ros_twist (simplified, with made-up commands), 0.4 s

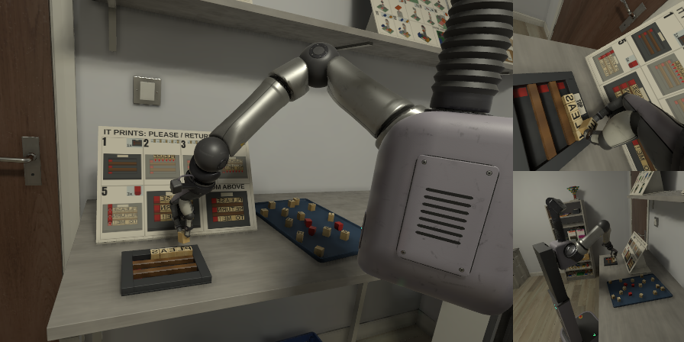R 512 -54 71, -15 4 -99, 96 -25 -16, 8, tips 12 24 104, 13 52 106, 6 38 52, -8 36 47. Base. Camera 74 439 379, 46 -86 -23, -86 -49 10

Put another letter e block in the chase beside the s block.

twist: {linear: {x: 0.089, y: 0.118, z: -0.019}, angular: {x: 0.02, y: 0.05, z: -0.72}}
gripper: {position: 0.000}
thumb: {thumb_x: 0.000, thumb_y: 0.000, thumb_z: 0.000}
index: {index_x: 0.000, index_y: 0.000, index_z: 0.000}
middle: {middle_x: 0.000, middle_y: 0.000, middle_z: 0.000}
ring: {ring_x: 0.000, ring_y: 0.000, ring_z: 0.000}
cmd_vel: {linear: {x: 0.000, y: 0.000}, angular: {z: 0.000}}
